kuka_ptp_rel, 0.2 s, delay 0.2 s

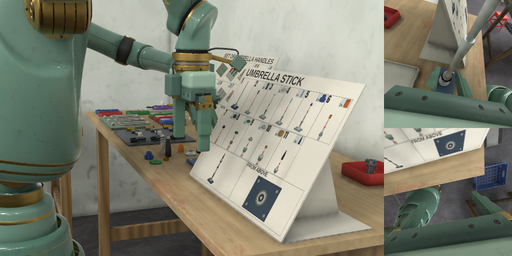R joints 13 130 -32 140 112 -49 46, 291 -407 161, 0 0 -100, 0 -100 0, 110. L joints 79 27 -88 100 -105 47 -38, 472 -59 104, 1 -74 -68, -100 -1 -1, 37. Torso joints 253. Base. Camera -28 -1226 353, 36 91 -19, 93 -36 1

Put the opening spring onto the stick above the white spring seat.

R: PTP_REL {A1 0.04, A2 0.04, A3 -0.02, A4 0.07, A5 -0.03, A6 0.02, A7 0.04}
L: PTP_REL {A1 -0.05, A2 3.03, A3 0.34, A4 2.16, A5 1.05, A6 0.30, A7 -1.44}
